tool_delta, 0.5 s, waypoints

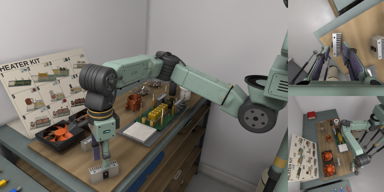R -102 428 477, 0 100 1, -48 -1 88, 37. Base. Camera 514, 2 42 91, 100 -4 0

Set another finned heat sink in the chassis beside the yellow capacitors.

R499500531501501499505 B500500500
